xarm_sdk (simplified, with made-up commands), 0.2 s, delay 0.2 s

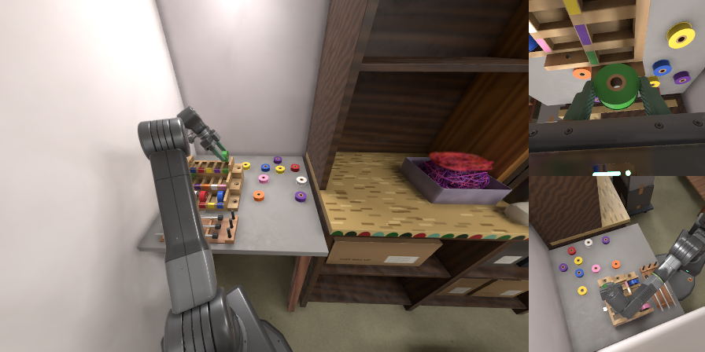R 648 -311 173, -32 -44 -84, 80 -60 2, 55. Base. Camera -94 -50 619, 66 -45 -60, -56 -83 0
arm.set_servo_cartesian([647.8, -311.3, 172.6, 179.0, 32.8, 52.5])
arm.set_gripper_position(427)
base.move(0.0, 0.0, 0.0)

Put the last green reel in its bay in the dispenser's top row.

arm.set_servo_cartesian([649.9, -311.0, 164.4, 180.1, 34.9, 54.2])
arm.set_gripper_position(390)
base.move(-0.1, 0.0, 0.0)
